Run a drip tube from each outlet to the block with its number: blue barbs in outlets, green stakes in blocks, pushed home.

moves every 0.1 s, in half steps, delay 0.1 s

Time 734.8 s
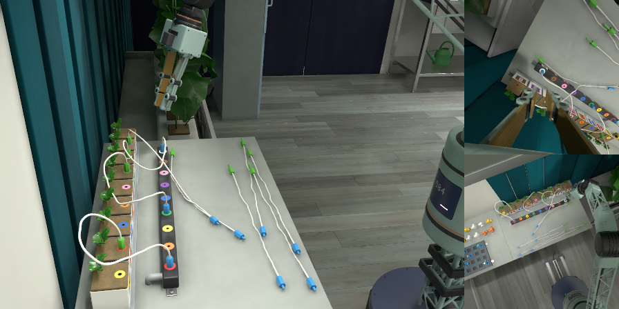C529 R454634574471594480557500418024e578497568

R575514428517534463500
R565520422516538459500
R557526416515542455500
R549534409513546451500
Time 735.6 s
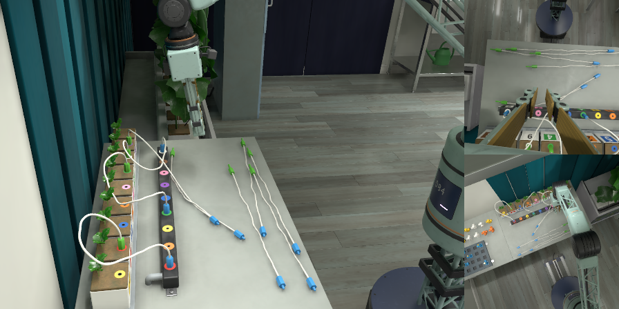C529 R481643539525597500498500400024e564512539

R533548401490548451500
R529554402484548452500
R528554404480548453500
R524560407477550456500
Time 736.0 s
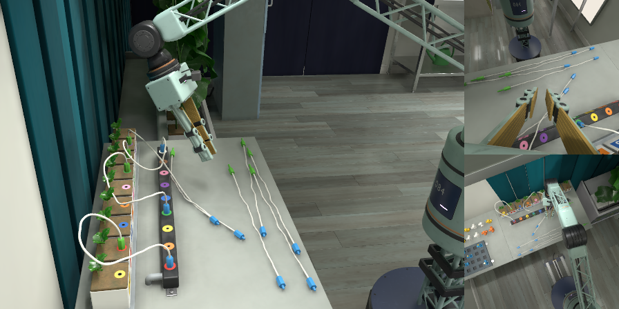C529 R487653519551584482464501407024e550536537

R523566410473550457500
R523572418467550461500
R521576427467548467500
R521570445473538476500
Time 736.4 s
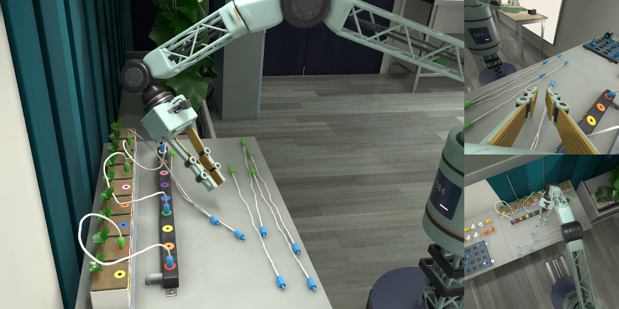C529 R492667501560562450436501423024e543556543

R517554463482526484500
R511536479488514493500
R506516490
hold
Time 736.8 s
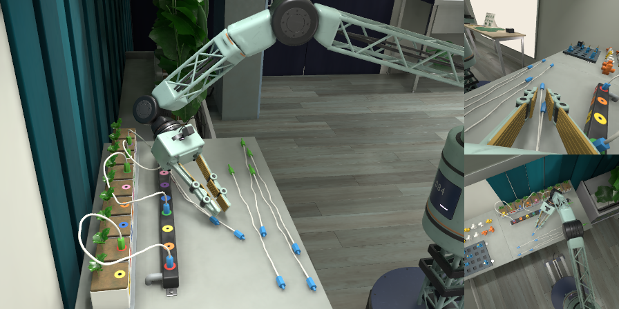C529 R495676494557550435425500434024e541562546

hold
hold
R519502477500502500500
R540504455
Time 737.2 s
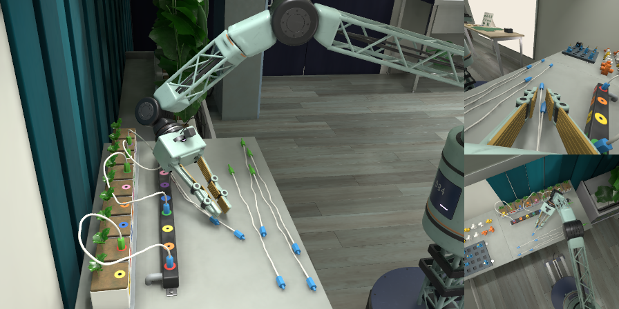C529 R495676493557550434425500434024e541561545

R549512442502502500500
R541522450
R527530468
R513528484
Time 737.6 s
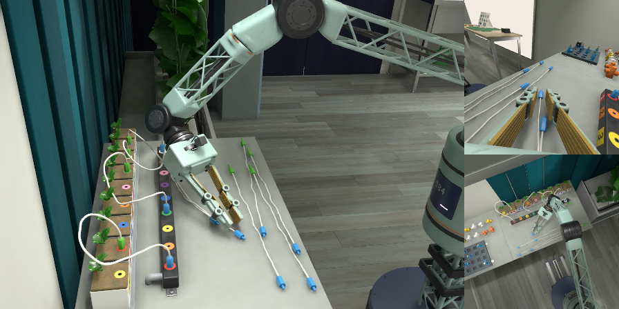C529 R505680482556550434424500436024e543556539

R503518497
R501508498
hold
R502500500500500500476
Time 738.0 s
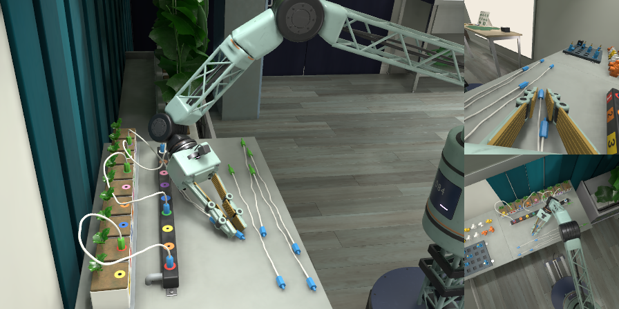C529 R505683481556550434424500435024e542558538

hold
hold
hold
hold
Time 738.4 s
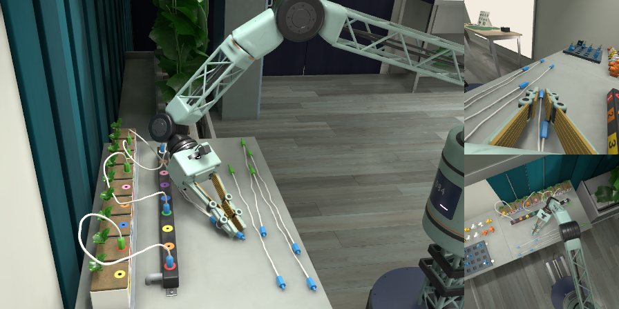C529 R506683481556550434424500435015e542557538

hold
hold
hold
R498488500502500501500
R495476503506500507500
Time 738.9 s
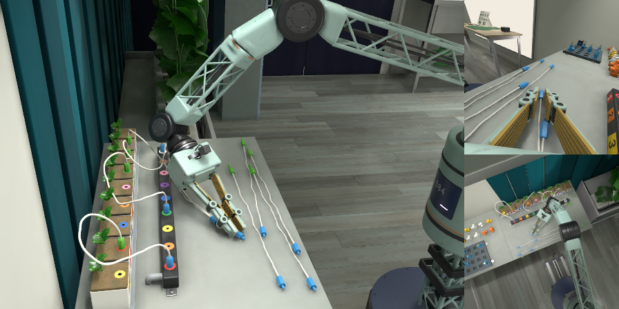C529 R506682481556550434424500435015e542557538

R485462514518496516500
R472458528532494527500
R459460541544492536500
R449466550550492545500
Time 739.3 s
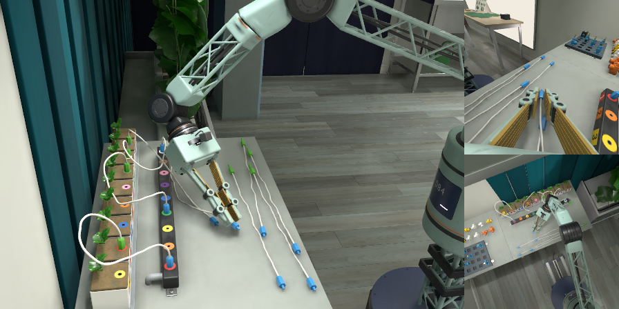C529 R500675487548569446425500434015e549539535

R442470556553492547500
R440470558551492549500
R440470558552492551500
R442468558552492551500
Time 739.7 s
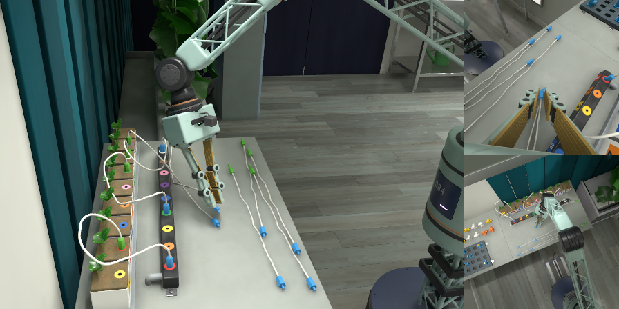C529 R489669499523594475429499430015e561516528

R443470553551492549500
R443472551549494547500
R448476546542494543500
R453482541536494538500
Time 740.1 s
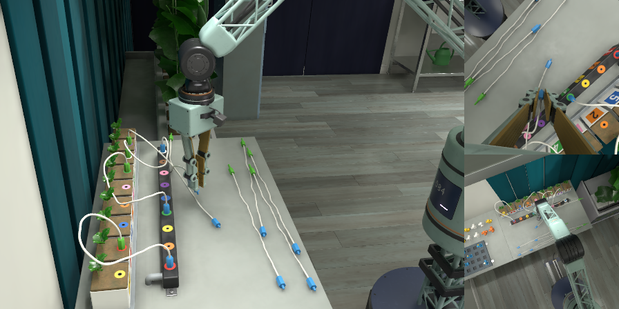C529 R479664508496600502432499427015e570505521

R456486540531496533500
R455492536528496530500
R455500536525496527500
R452512533523496525500
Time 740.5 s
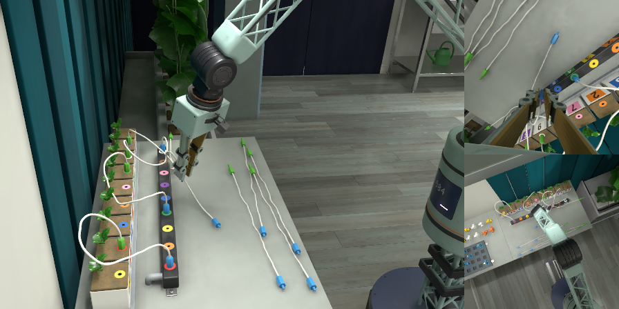C529 R468662518473594523435500424015e575501515

R454516530521498526500
R461518518515498519500
R471522507509498512500
R482518502
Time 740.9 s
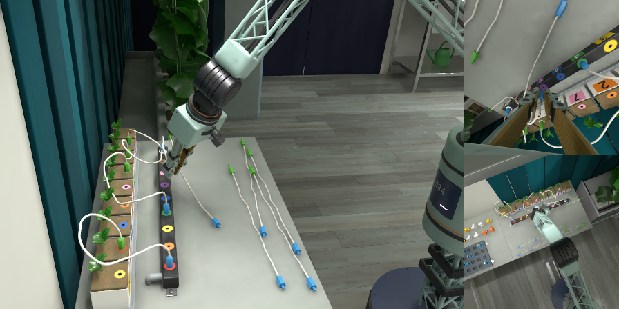C529 R461666522462587531436500423015e571506512

R492510500
R498502500
hold
hold
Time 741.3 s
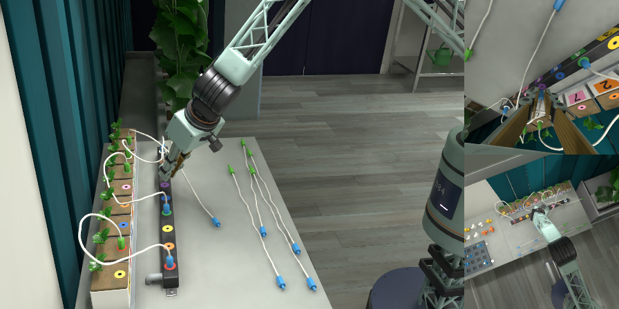C529 R459667522461586532436499423015e571507512

hold
hold
R500510500
R498518500
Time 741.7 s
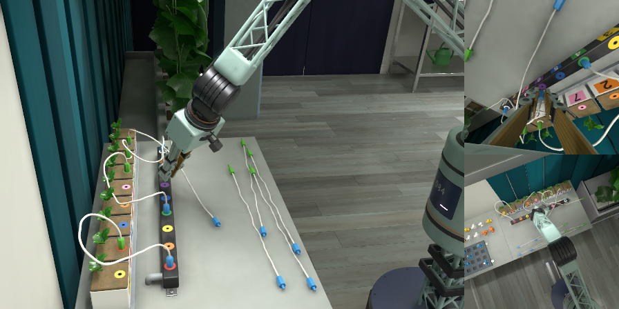C529 R459667522461586532436499423015e570507512

R498522500
R500518500
R500522500500500498500
R500528500
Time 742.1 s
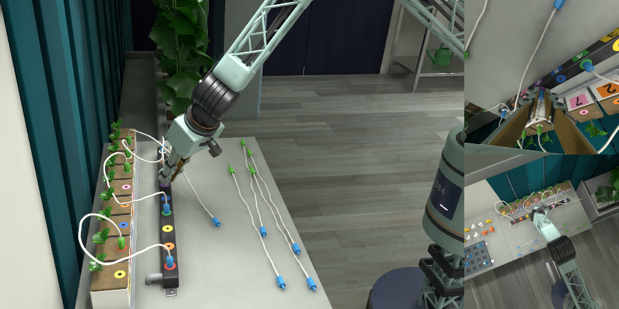C529 R459671522461586532436499423015e569510512

R502534500497500495500
R502538500
R500540502494498493500
R502536501
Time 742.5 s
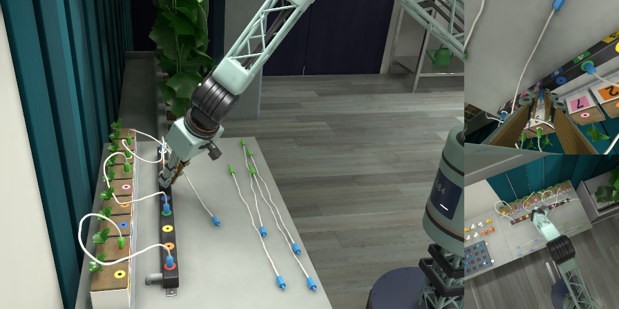C529 R459673522461586532436499423015e568511511

R500536502496500493500
R502534500
R500524500497500495500
R500514502498500499500
